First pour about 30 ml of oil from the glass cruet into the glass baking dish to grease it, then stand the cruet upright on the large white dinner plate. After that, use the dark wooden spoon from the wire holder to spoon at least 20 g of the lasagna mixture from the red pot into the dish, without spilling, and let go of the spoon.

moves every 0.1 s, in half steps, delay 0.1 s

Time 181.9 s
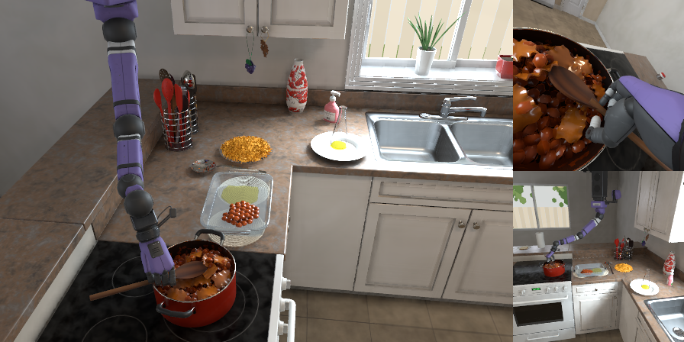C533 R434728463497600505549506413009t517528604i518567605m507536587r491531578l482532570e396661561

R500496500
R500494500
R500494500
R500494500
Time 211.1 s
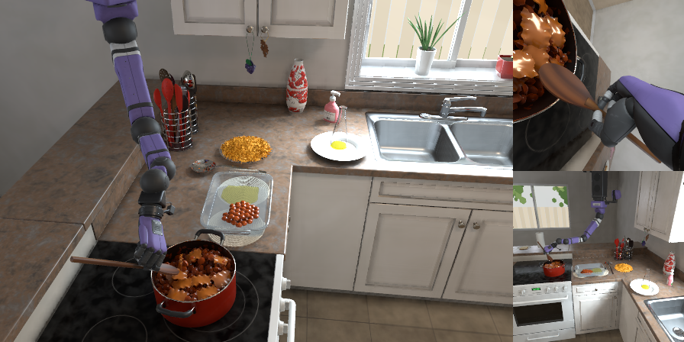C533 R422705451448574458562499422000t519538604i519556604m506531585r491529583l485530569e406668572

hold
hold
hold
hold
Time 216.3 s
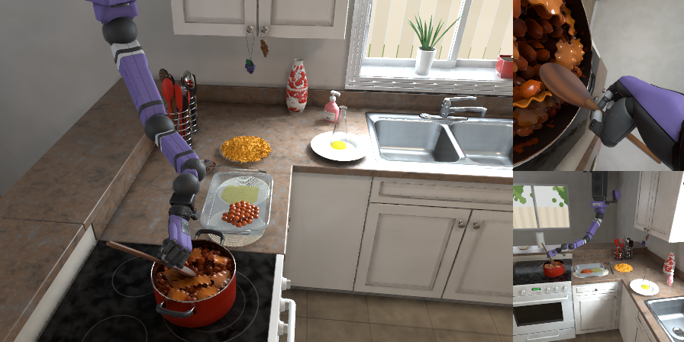C533 R435712461437562452560499420000t519538604i519556604m506532595r490533598l484532582e416669579

R514526512503500497500
R514526512503500497500
R516528512503502497500
R517528513505502497500
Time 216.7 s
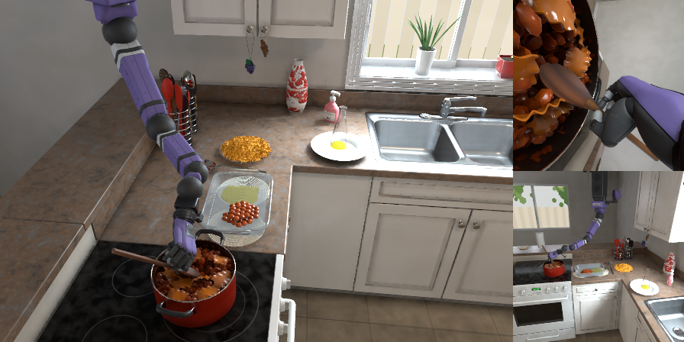C533 R437717463438564453560499420000t518538604i519556604m506532595r490533598l484532582e417669579

R519530515505500497500
R518532517505498497500
R517530515505500495500
R514524510507500489500
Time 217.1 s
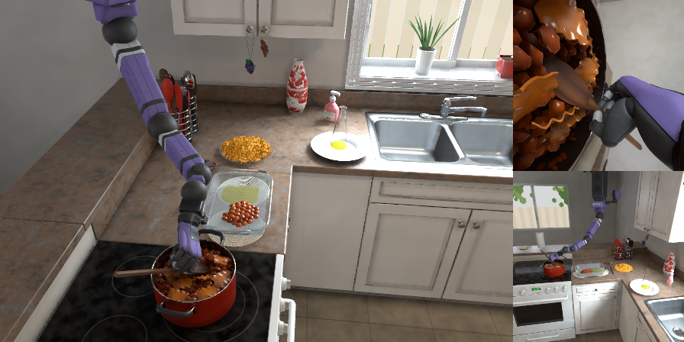C533 R440722465440566456560500420000t518538604i519556604m506532595r490533598l484532582e419668579

R514520512508498485500
R507516512508498484500
R508508508509496482500
R505500505509496482500
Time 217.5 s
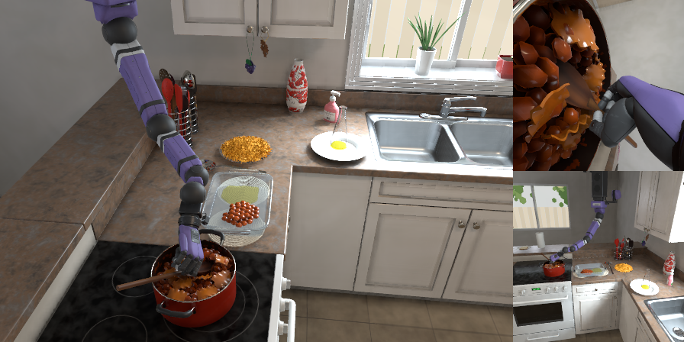C533 R442726467446574459560499420000t518538604i519557604m505532595r490533598l484532582e417670579

R501498504509496482500
R502494500509496480500
R498492500509498480500
R496490499509498480500
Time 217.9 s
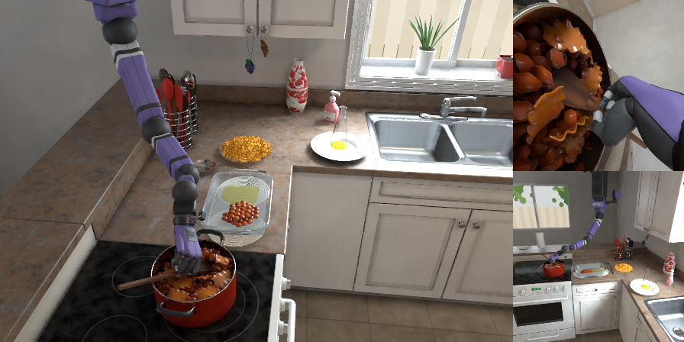C533 R443726467457582463561496421000t518538604i519556604m505532595r490533598l484532582e412673580

R495490497511498480500
R493490494511498480500
R494486492511500480500
R493488494511500480500
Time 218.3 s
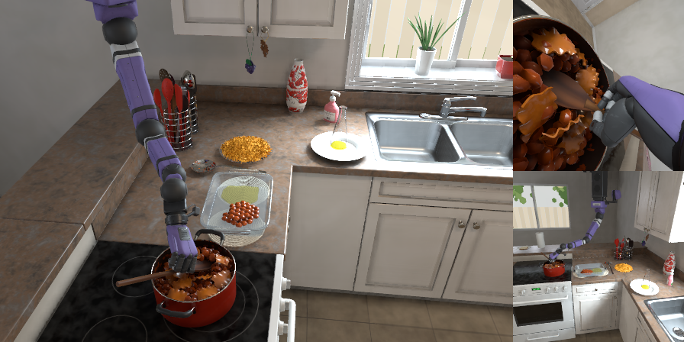C533 R442725467468589468562494422000t518538604i519556604m505532595r490533598l484532582e407674579

R491486494511500480500
R491486494513500481500
R491484494513500483500
R492480492513500483500
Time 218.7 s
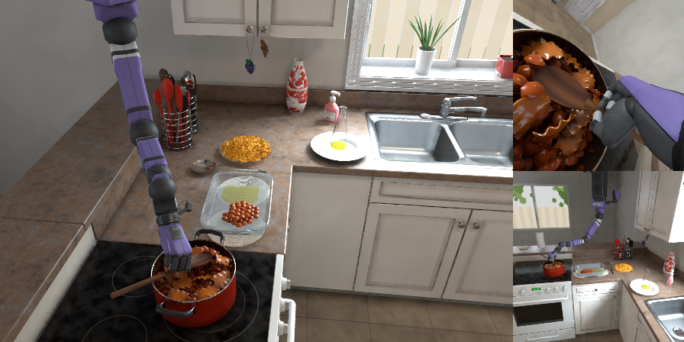C533 R441722466482595476561492421000t518538604i519556604m505532595r490533598l484532582e402673576

R491478494513500483500
R492476492513500483500
R493480496512500486500
R497486497506500491500
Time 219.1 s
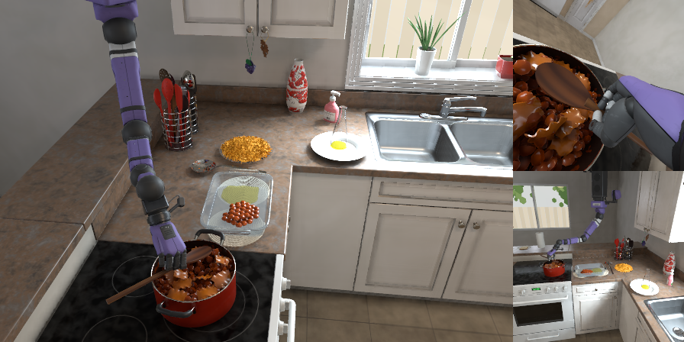C533 R440718465493599484560492420000t519538604i519556604m506532595r490533598l484532582e398670571

R500494500
hold
hold
hold
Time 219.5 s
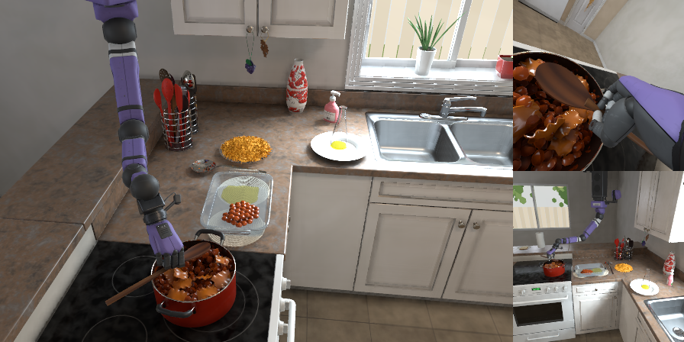C533 R440716464497599487560492420000t519538604i519556604m506532595r490533598l484532582e396669570

hold
hold
hold
hold
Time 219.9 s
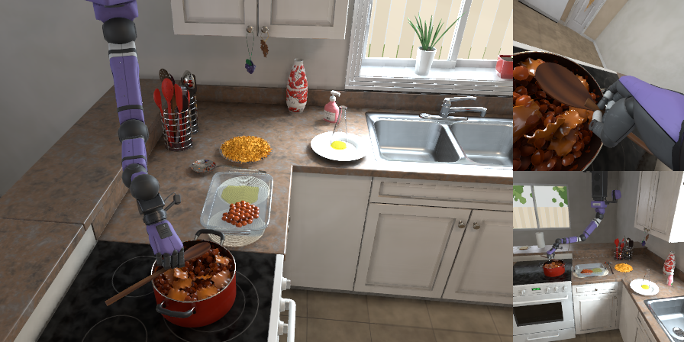C533 R440716464497599487560492420000t519538604i519556604m506532595r490533598l484532582e396669570

hold
hold
hold
hold
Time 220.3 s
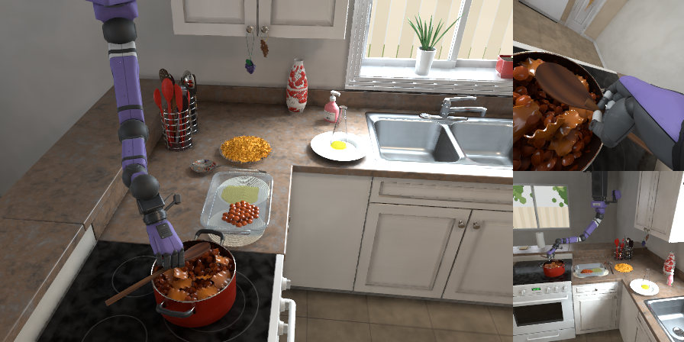C533 R440716464497599487560492420000t519538604i519556604m506532595r490533598l484532582e396669570

hold
hold
hold
hold
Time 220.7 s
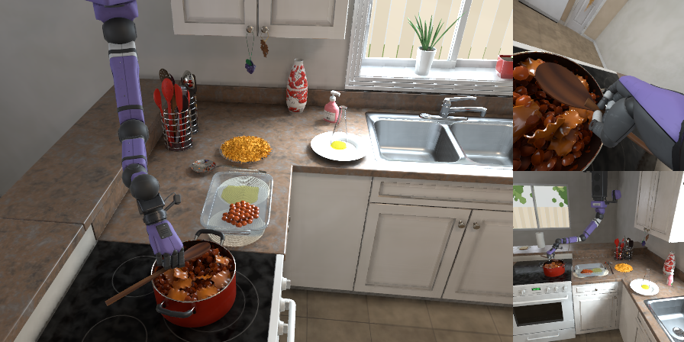C533 R440716464497599487560492420000t519538604i519556604m506532595r490533598l484532582e396669570

hold
hold
hold
hold
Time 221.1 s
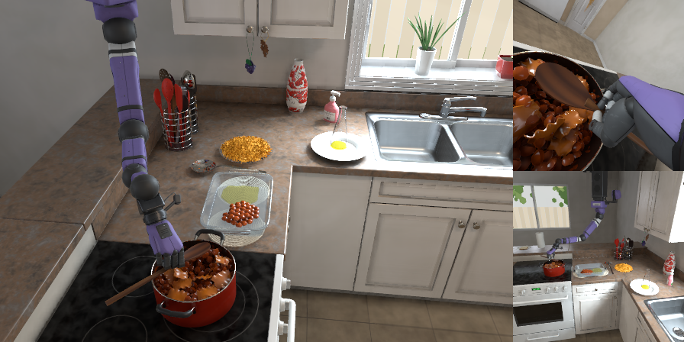C533 R440716464497599487560492420000t519538604i519556604m506532595r490533598l484532582e396669570

hold
hold
hold
R500494492496498507500
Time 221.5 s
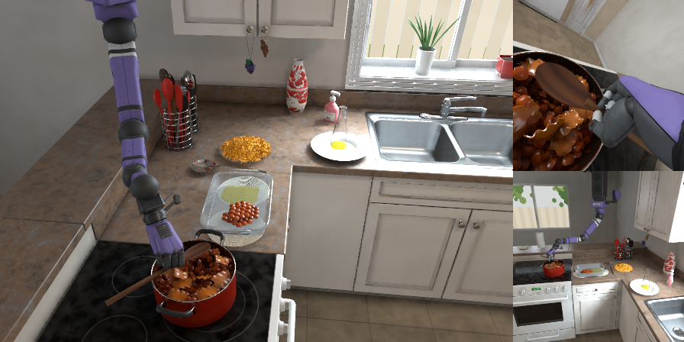C533 R440716464497599487560492420000t519538604i519556604m506532595r490533598l484532582e396669570

R498490483491494512500
R498482475485488517500
R495480470483486520500
R499476465480486524500
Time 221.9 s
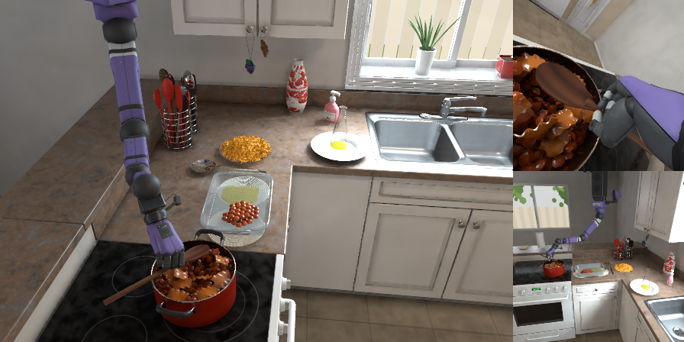C533 R439715461490598482564492423000t519538604i519556604m506532595r490533598l484532582e398668569

R498478467479486526500
R498480468479486526500
R499480471478486523500
R500484475478486523500
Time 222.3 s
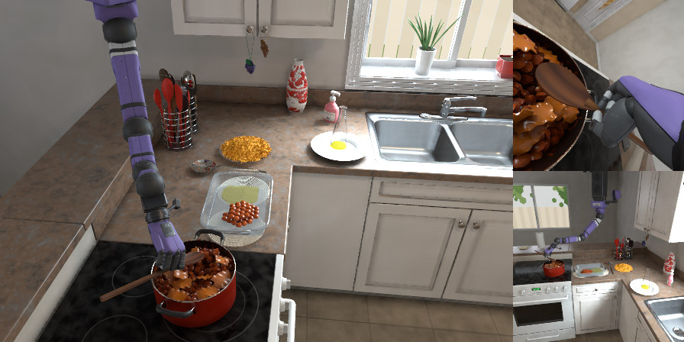C533 R438710454477591467572493431000t519538604i519556604m506532595r490533598l484532582e401665567

R499486479476486523500
R503488480476488523500
R502488482476488523500
R504490484476488521500
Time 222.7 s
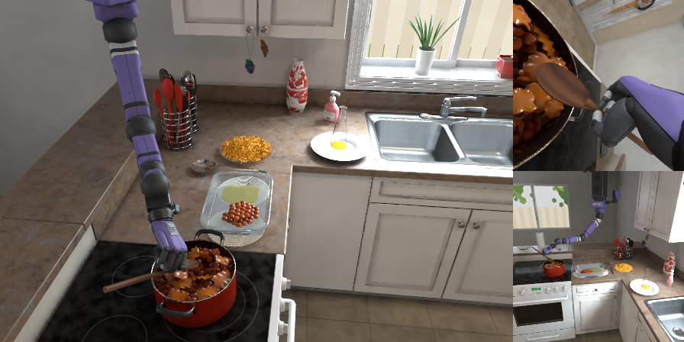C533 R438706449468580450579494440000t519538604i519556604m506532595r490533598l484532582e404665568

R503490486477490519500
R502494490482492514500
R502494492487494511500
R499496496492496506500
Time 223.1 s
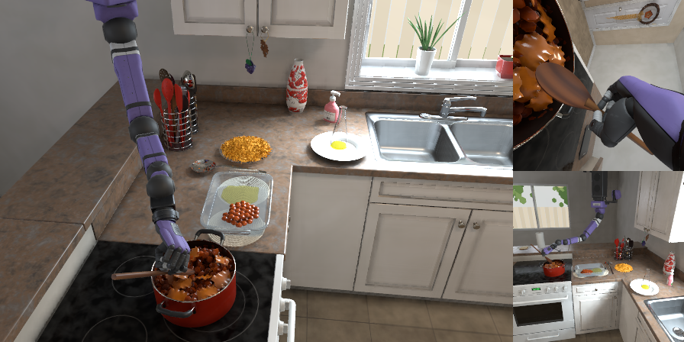C533 R439704445462567436584496446000t519538604i519556604m506532595r490533598l484532582e405666570

hold
hold
hold
hold
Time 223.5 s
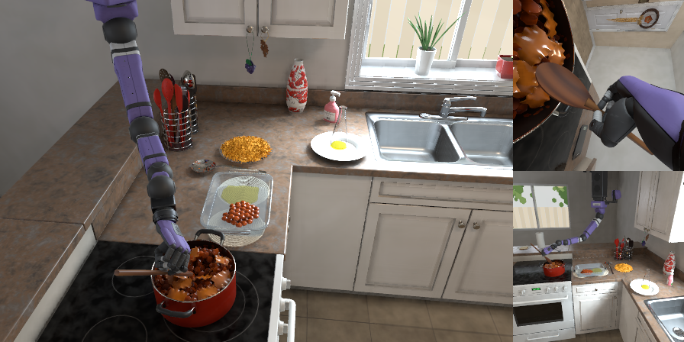C533 R438703445461564433585497448000t519538604i519556604m506532595r490533598l484532582e405667570

hold
hold
hold
hold
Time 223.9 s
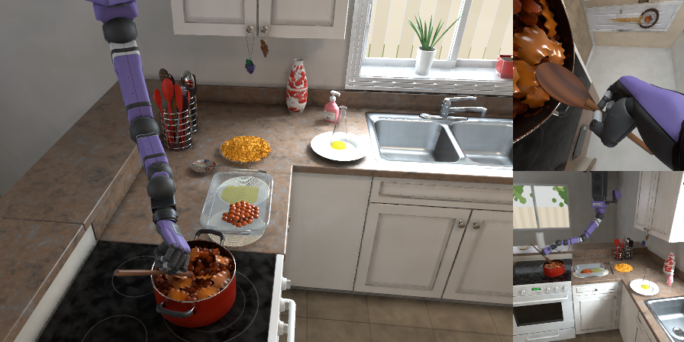C533 R438703445461564433585497448000t519538604i519556604m506532595r490533598l484532582e405667570

hold
hold
hold
hold
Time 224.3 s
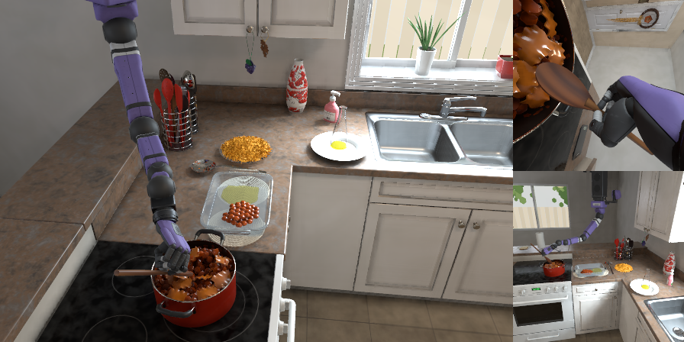C533 R438703445461564433585497448000t519538604i519556604m506532595r490533598l484532582e405667570

hold
hold
hold
hold
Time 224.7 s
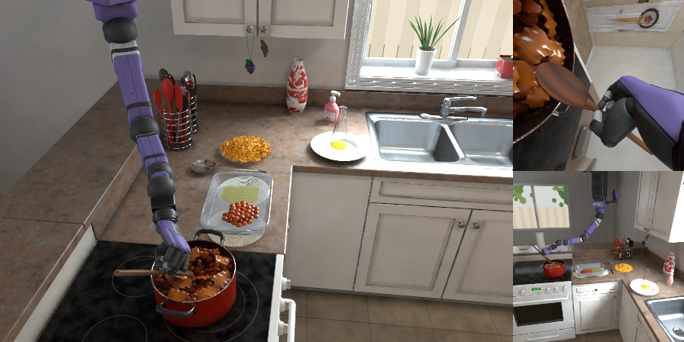C533 R438703445461564433585497448000t519538604i519556604m506532595r490533598l484532582e405667570

hold
hold
hold
hold
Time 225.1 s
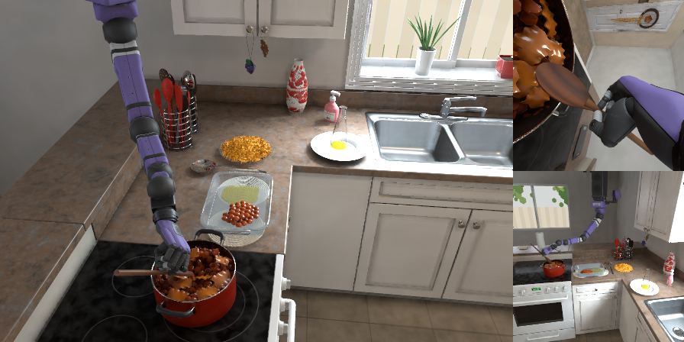C533 R438703445461564433585497448000t519538604i519556604m506532595r490533598l484532582e405667570

hold
hold
hold
hold
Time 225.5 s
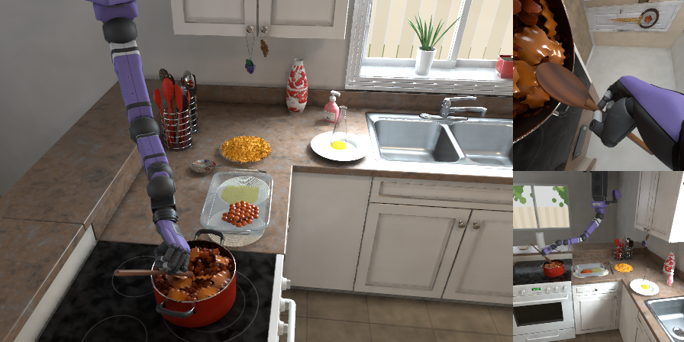C533 R438703445461564433585497448000t519538604i519556604m506532595r490533598l484532582e405667570

hold
hold
hold
hold
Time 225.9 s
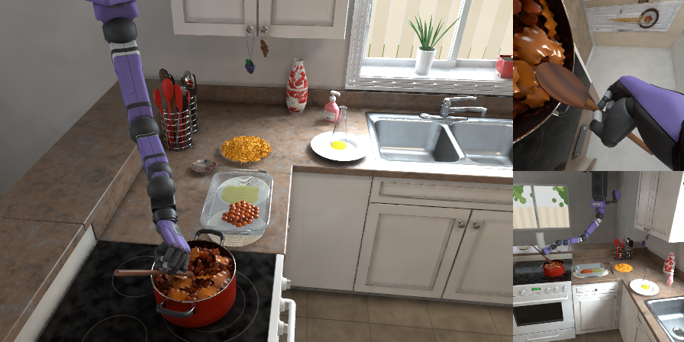C533 R438703445461564433585497448000t519538604i519556604m506532595r490533598l484532582e405667570

hold
hold
hold
hold
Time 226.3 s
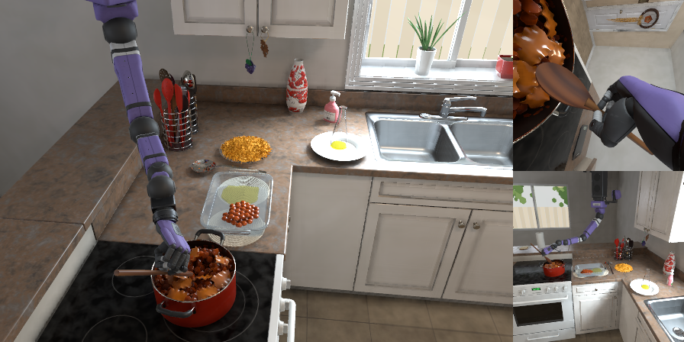C533 R438703445461564433585497448000t519538604i519556604m506532595r490533598l484532582e405667570

hold
hold
hold
hold
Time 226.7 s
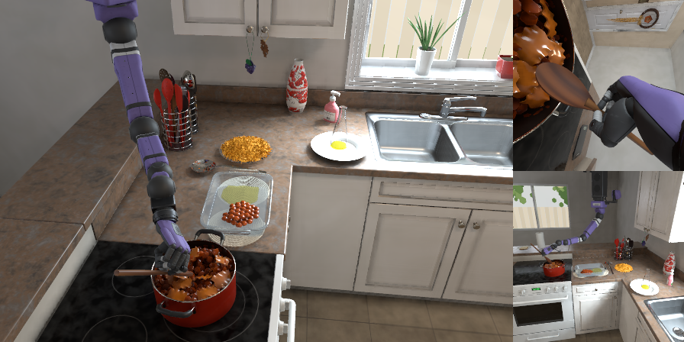C533 R438703445461564433585497448000t519538604i519556604m506532595r490533598l484532582e405667570

hold
hold
hold
hold
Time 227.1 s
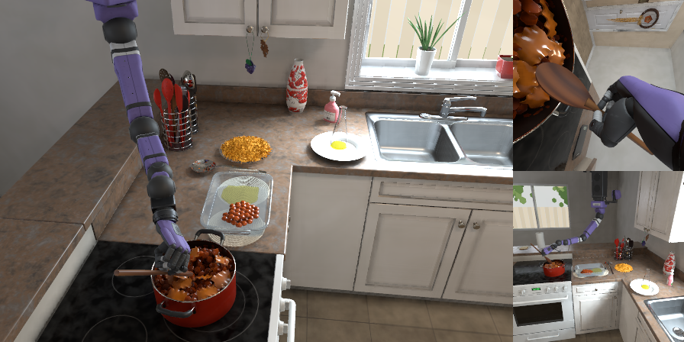C533 R438703445461564433585497448000t519538604i519556604m506532595r490533598l484532582e405667570

hold
hold
hold
hold
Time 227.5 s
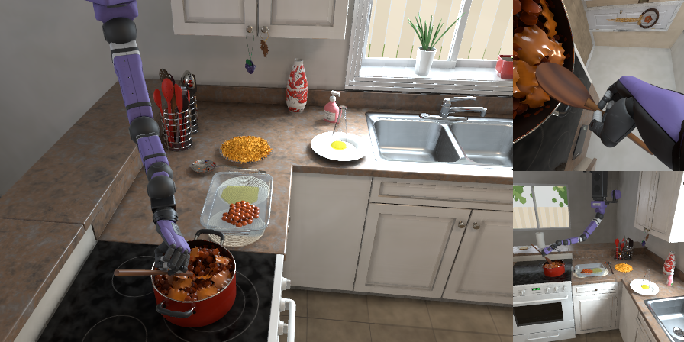C533 R438703445461564433585497448000t519538604i519556604m506532595r490533598l484532582e405667570

hold
hold
hold
hold
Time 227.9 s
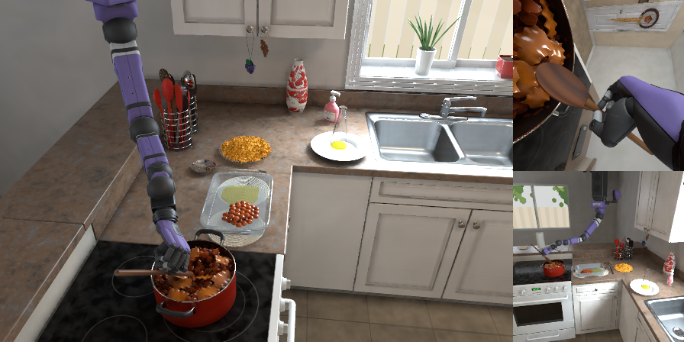C533 R438703445461564433585497448000t519538604i519556604m506532595r490533598l484532582e405667570

hold
hold
hold
hold
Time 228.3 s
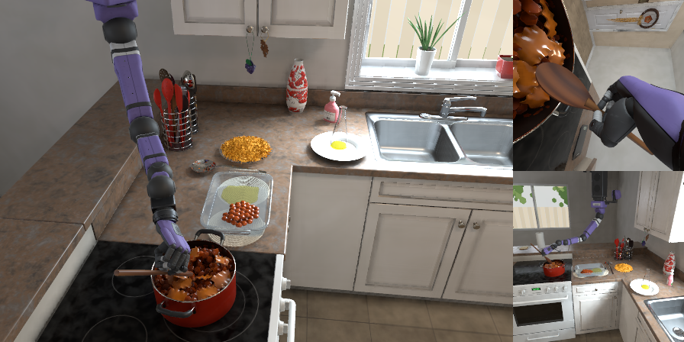C533 R438703445461564433585497448000t519538604i519556604m506532595r490533598l484532582e405667570

hold
hold
hold
hold
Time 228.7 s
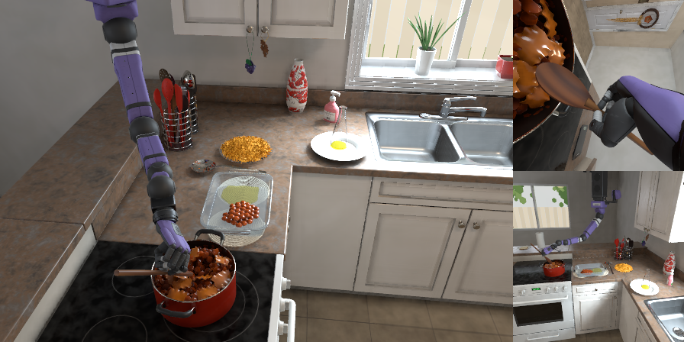C533 R438703445461564433585497448000t519538604i519556604m506532595r490533598l484532582e405667570

hold
hold
hold
hold
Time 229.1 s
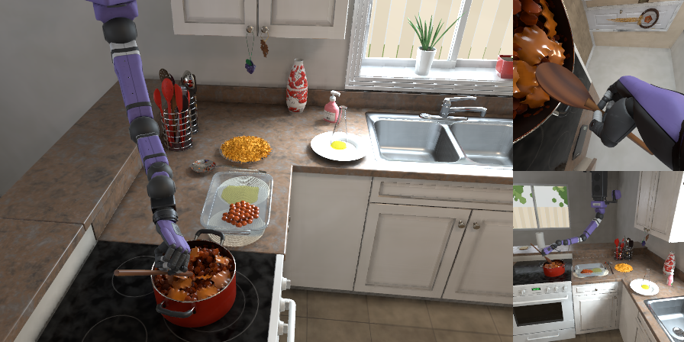C533 R438703445461564433585497448000t519538604i519556604m506532595r490533598l484532582e405667570

hold
hold
hold
hold
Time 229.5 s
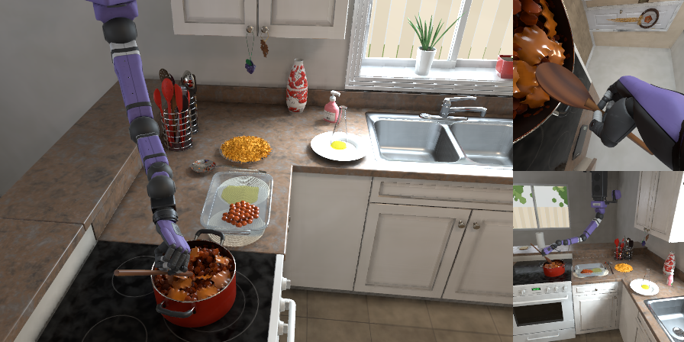C533 R438703445461564433585497448000t519538604i519556604m506532595r490533598l484532582e405667570

hold
hold
hold
hold
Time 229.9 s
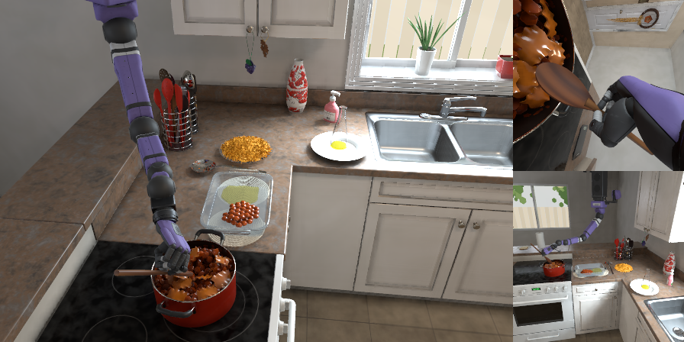C533 R438703445461564433585497448000t519538604i519556604m506532595r490533598l484532582e405667570

hold
hold
hold
hold
